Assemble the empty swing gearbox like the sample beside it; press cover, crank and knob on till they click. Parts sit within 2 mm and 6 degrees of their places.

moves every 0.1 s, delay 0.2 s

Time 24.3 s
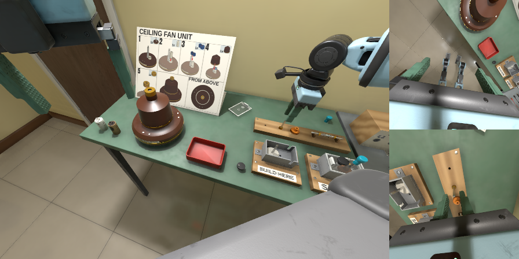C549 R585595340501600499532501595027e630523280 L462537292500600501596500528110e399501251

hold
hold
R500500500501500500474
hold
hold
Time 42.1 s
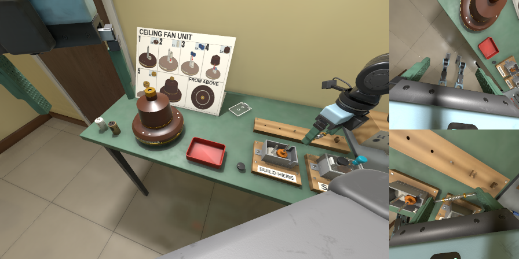C549 R596595316501600500587499550099e644556258 L462537293500600501596500528110e399502251

R463502482500463500500
R465504483499464501500
R473506487499474501500
R483506492500485501500
R492504496500493501500
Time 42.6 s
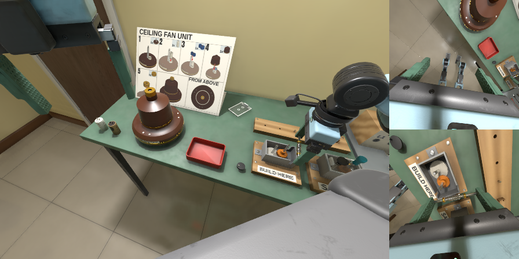C549 R578597307501600499538500592099e642540265 L462537293500600501596500528110e399502251

hold
hold
hold
R500500501
R499502501
R499504500
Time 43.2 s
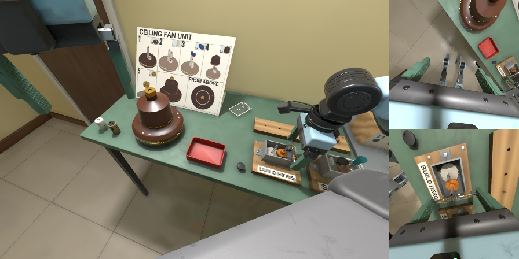C549 R576598306500600499532500595099e641539266 L462537293500600501596500528110e399502251

R500505500
R500505500
R500505500
R500504500
R500504500
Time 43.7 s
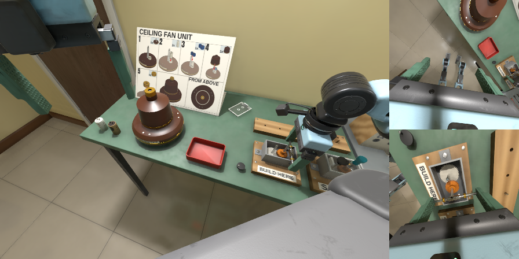C549 R576600306500600499532501595099e641538266 L462537293500600501596500528110e399502251

R500505500
R500505500
R500505500
R500505500
R500505500
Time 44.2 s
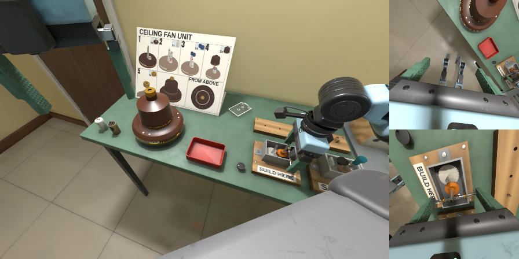C549 R576603306500600499532501595099e641538267 L462537293500600501596500528110e399502251

R500505500
R500500500
hold
hold
hold
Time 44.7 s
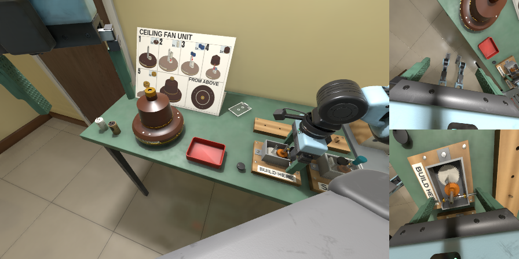C549 R576604306500600499532500595099e641538267 L462537293500600501596500528110e399502251

hold
hold
R500500500500500500511
hold
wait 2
R500496500
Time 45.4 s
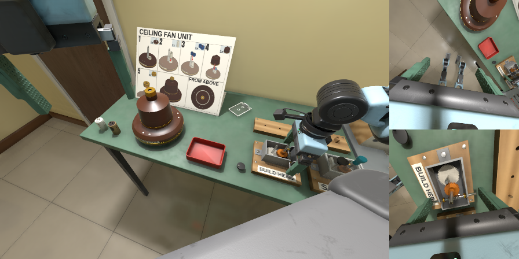C549 R576604306500600500532500595110e641538267 L462537293500600501596500528110e399502251

R500482500
R498470504500505500500
R494468517500519500500
R490473530500532500470
R486482540500538500500
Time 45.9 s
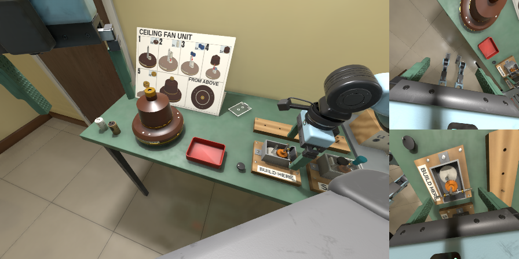C549 R574593309500600500545500590110e639532269 L462537293500600501596500528110e399502251

R484490544500539500500
R483496546500539500500e467472530
R484501546501540501500e466481529
R484504546501540501500e464486529
R484506546501540500500
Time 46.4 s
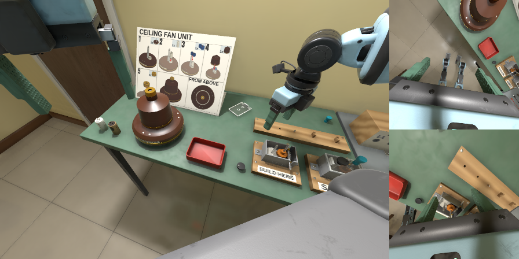C549 R566588333501600499594500535080e622511285 L462537293500600501596500528110e399502251

R485509545500540500500
R485511545500540500500
R485514544501540500500e466514527
R486518542501540500500e473528526
R489524538501539500500e477535524
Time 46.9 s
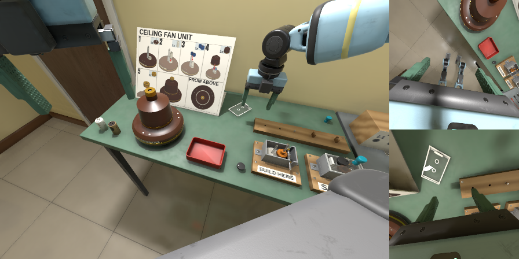C549 R557593358501600499591499459080e600511301 L462537293500600501596500528110e399502251

R492526532501535500500e479534520
R496522519500524500500e488527512
R500516508500512500500
R502507502501505500500
hold
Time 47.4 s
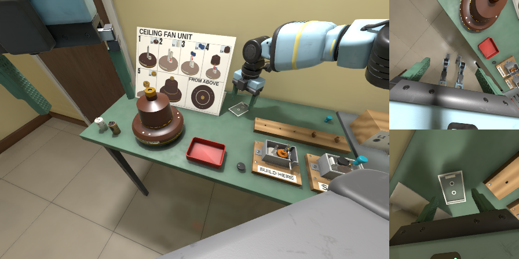C549 R553604372500600498558498419080e591526310 L462537293500600501596500528110e399501251

R501501500
hold
hold
R501507500
R501514501
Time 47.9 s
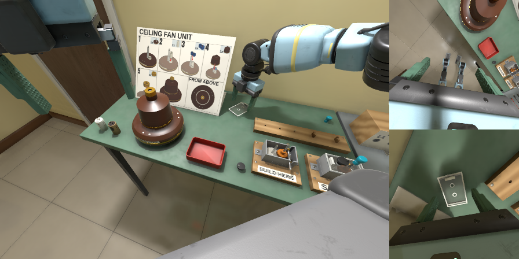C549 R553605372500600499557499418080e591526310 L462537293500600501596500528110e399502251

R501515501
R500511500
R500506500
hold
hold
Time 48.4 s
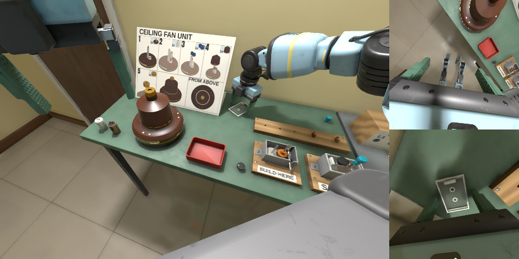C549 R553611372500600499557499418080e590529310 L462537293500600501596500528110e399501251

R500500500500500500460
R500500500500500500460
R500500500500500500460
R500500500500500500460
R500500500500500500490
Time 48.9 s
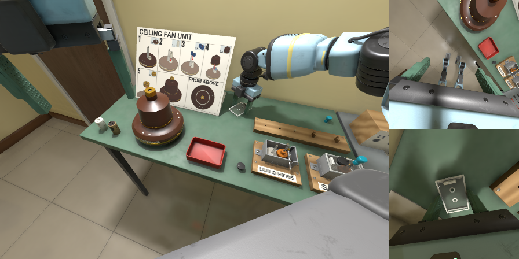C549 R553611372500600499557499418059e590529311 L462537293500600501596500528110e399502251

R500500500500500500490
R500500500500500500490
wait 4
R501486497500491500500
R502472493501480500500
R504466485501471500500
R506467475500465500500
R507470468499462500500
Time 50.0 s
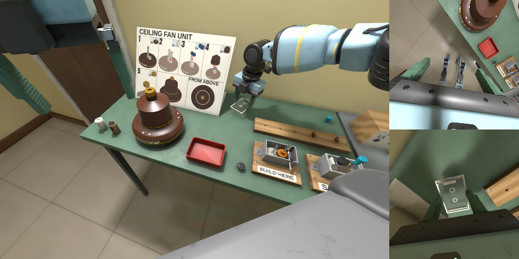C549 R554601369501600500577500436059e596524307 L462537293500600501596500528110e399502251

R509476464499462500500
R510481460499462500500
R511485458499462500500
R511489458499462499500
R511491457499462499500e531508477
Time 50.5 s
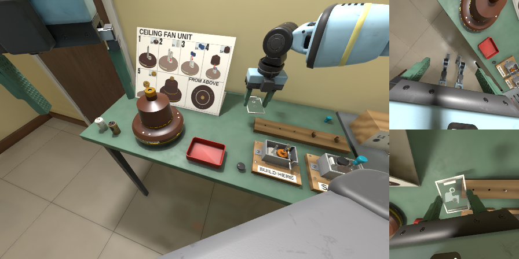C549 R559588348500600500600500505059e613518295 L462537293500600501596500528110e399502251

R511493456499462500500
R511495456499462500500
R511497456499461499500
R512499456499462499500
R511502456499464500500
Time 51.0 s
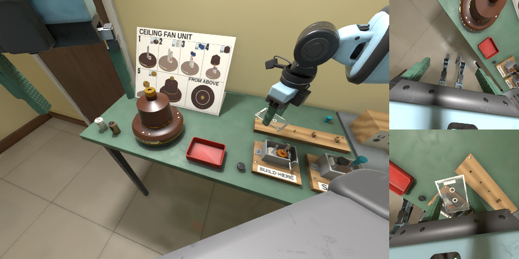C549 R565584324500600500570500571059e629524282 L462537292500600501596500528110e399501251

R510504461499468500500
R506509476499481499500
R502512491
R501509499
hold
